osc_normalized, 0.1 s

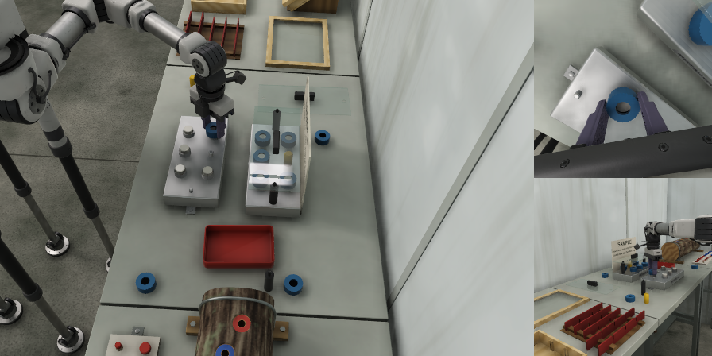R 562 263 68, 0 0 -100, 93 -36 0, 41. Base. Camera 956 -529 968, -18 60 -78, 94 33 4

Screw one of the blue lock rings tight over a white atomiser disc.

[0.000, 0.000, 0.000, -0.002, 0.001, -0.320, 0.37, 0.000, 0.000, 0.000]
